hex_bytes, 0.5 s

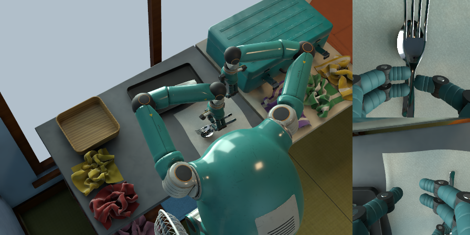R 258 1583 1116, 1 100 -3, 52 -3 -86, 22, tips 0 -20 146, 12 19 147, -12 19 147. L 203 1643 975, 4 100 -7, -54 8 84, 3, tips 0 12 129, 12 -8 130, -12 -9 130. Base. Camera 2466, 2 85 52, 100 -2 0

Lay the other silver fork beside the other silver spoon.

800800800800800800D438008008008008008008008008007517C8882809818838FFF800800800800800800800800800800800800
